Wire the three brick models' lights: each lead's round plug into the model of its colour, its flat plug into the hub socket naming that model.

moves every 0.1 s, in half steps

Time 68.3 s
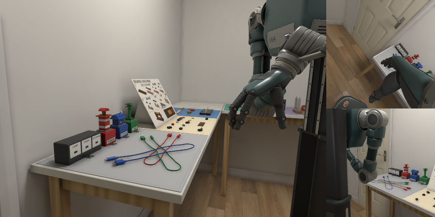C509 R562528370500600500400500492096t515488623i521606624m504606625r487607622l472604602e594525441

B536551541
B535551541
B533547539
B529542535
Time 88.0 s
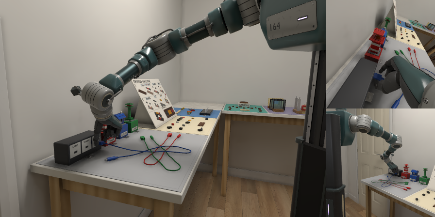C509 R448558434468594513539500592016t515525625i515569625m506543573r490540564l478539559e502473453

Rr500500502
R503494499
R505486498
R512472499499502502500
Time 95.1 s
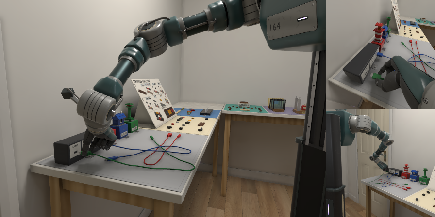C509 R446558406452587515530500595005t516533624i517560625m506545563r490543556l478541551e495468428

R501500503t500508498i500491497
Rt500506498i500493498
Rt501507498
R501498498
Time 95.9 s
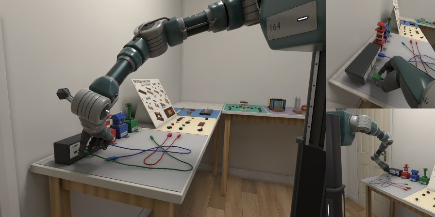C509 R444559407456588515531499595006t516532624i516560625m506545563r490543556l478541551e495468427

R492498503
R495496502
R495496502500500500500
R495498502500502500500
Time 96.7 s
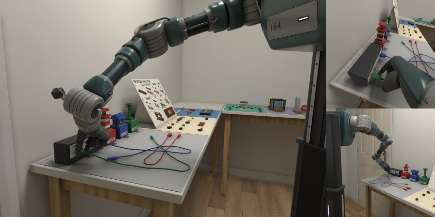C509 R441559408457589516535500594006t515532624i515561625m506545563r490543556l478541551e495469426

Rt502513496i502486495
Rt503515495i503485494
Rt504520493i504480492
R496500500502504501500t505530487i506471486
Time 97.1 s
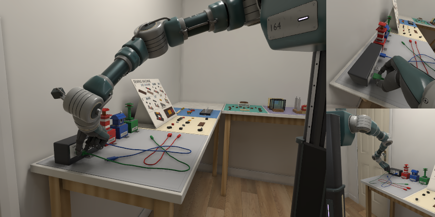C509 R441559408457589516535500594005t515533624i517560625m506545563r490543556l478541551e495469426

R493498501500508500500t505532485i505468483
R488498501499510502500t506532485i505467483
R487498503499508502500
R486500502499506502500i506467483
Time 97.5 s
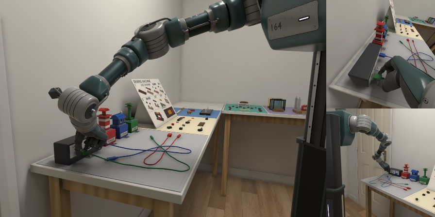C509 R440559408458589518541500591003t513535623i516561625m506545563r490543556l478541551e495470424

R483500503499506502500t508531486
R483500503
R483500503
Rt511530486
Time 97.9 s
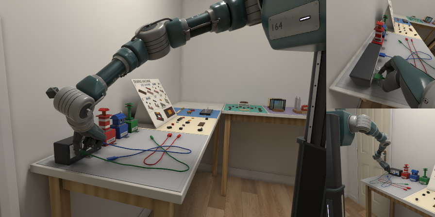C509 R439559408459589519544501590003t512535623i516561625m506545563r490543556l478541551e496471422

R490500502
hold
hold
hold
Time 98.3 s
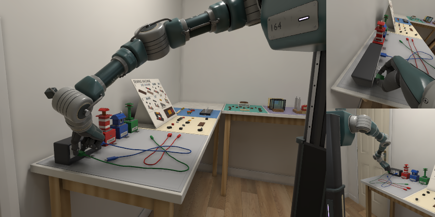C509 R438559408459589519544501590003t514535623i516561625m506545563r490543556l478541551e495471421

R498498499t506524491i504474489
R501498498t502508497i501491497
Rt500499500i499500500
R500498500i499501500
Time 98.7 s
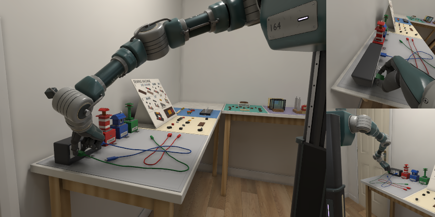C509 R438559408459589519543501590006t514533623i515563626m506545563r490543556l478541551e495471422

R505500498502498501500t500498500i500501500
R511500496502496501500t500498500i500501500
R521498495502492501500t500496500i500503499
R529498492500488500500
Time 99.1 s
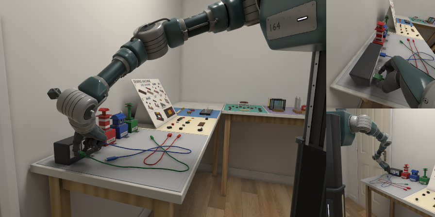C509 R440559407457589518539500592010t514530624i516565625m506545563r490543556l478541551e495470423

R529500492500490500500m500500502r500499502l500499501
R521500495500492500500t501498500i499500500m500499506
R512498495m500500506r500498506l500498505
Rt501499501m500499504r500499504
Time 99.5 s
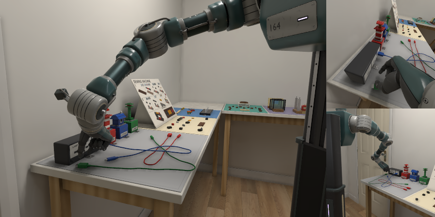C509 R444559406457589516535500594012t515528624i515566625m507544568r490541560l478540554e495469426

Rm500500502
Rm500500502r500500502l501500502
Rt500498500i500502500m500500502r500500502l501500502
Rm500500502r500500502
Rm500500502r500500502l500500502
Rm500500502r500500502l500500502
Rm500500502r500500502
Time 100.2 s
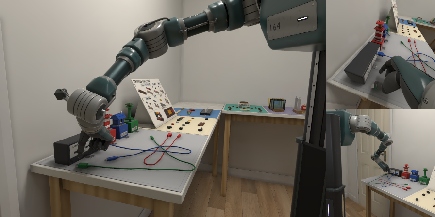C509 R444559406457589516535500594015t515526624i515569625m507543572r490541565l479539559e495469426

Rm500500502
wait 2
R504492500
R505484498
R512470495502500501500
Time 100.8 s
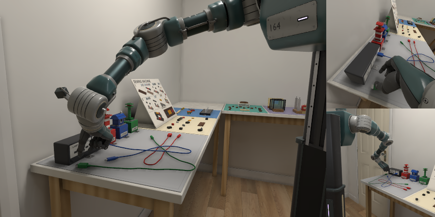C509 R444558406457589516535500594015t515526624i515569625m507543574r490541566l479539560e495468427

R521460493
R538454487
R552454481
R563460477
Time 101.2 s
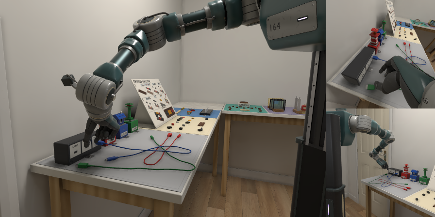C509 R451548404456588516535500594015t515526624i515569625m507543574r490541566l479539560e493462431

R563466476
R550476480
R534484486
R519494494
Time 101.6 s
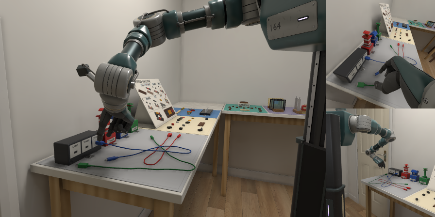C509 R462543400456588516535500594015t515526624i515569625m507543574r490541566l479539560e493460433

hold
R503500499
hold
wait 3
R502500496
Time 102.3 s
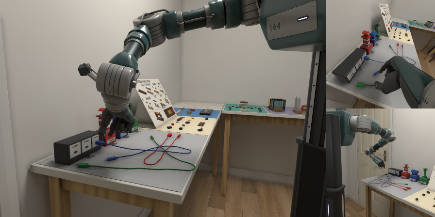C509 R462543400456589516535500594015t515526624i515569625m507543574r490541566l479539560e493460433

hold
hold
hold
R491510500499494497500
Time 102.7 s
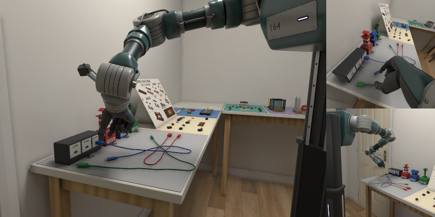C509 R462543399457589516534500594015t515526624i515569625m507543574r490541566l479539560e493460432

R479526501500486496500
R463548502498474495500
R454562502497464492500
R463554502497468492500
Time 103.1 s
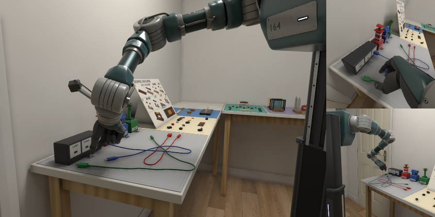C509 R454555399460591506515500599015t515526624i515569625m507543574r490541566l479539560e494463431

R478538500498476495500
R491518500499486497500
hold
hold
hold
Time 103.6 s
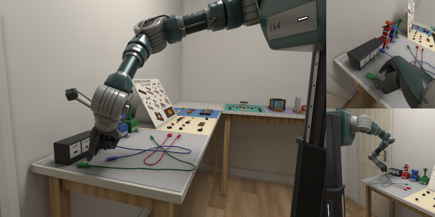C509 R452558399461592502506500600015t515526624i515569625m507543574r490541566l479539560e494465431

hold
R497504501
R490510502
R482518505
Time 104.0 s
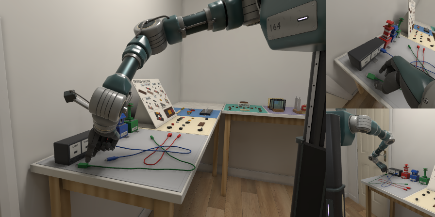C509 R450560400461592502506500600015t515526624i515569625m507543574r490541566l479539560e494466431

R479524505
R480526504500498500500
R485522504
R493516501
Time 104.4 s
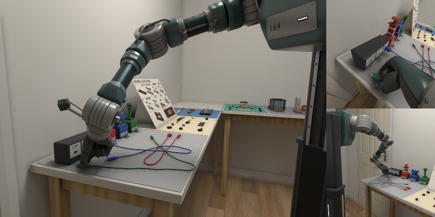C509 R446565401461592502506500600015t515526624i515569625m507543574r490541566l479539560e495469428

R498510499
hold
hold
Rt500502500i500498500
Rt500504500i500496500
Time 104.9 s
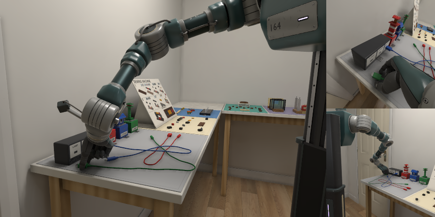C509 R445566401461592502506500600015t515526624i515568625m507543574r490541566l479539560e495470427

Ri500496500
Rt500504500i500496500
Rt500505500i500495500
hold
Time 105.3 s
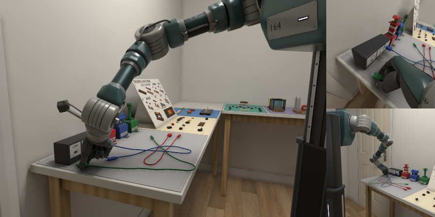C509 R445566401461592502505500600011t515528624i515564625m507543574r490541566l479539560e495470427

Rt500505500i501495500
Rt500506500i501495500
Rt500507500i500499500
Rt500508498i500494498l500500499
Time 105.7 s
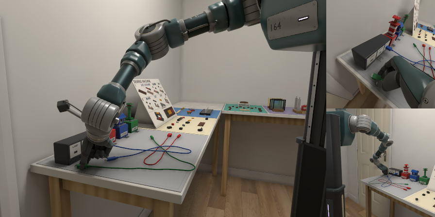C509 R445566401461592502505501600007t515530625i516560626m507543574r490541566l479539560e495470427

Rt501514495i502488495m500500497r500500497l500500497
Rt501519493i503482493l501500497
Ri503484494m500500497r500500497
Rm500500497r500500497l501501497
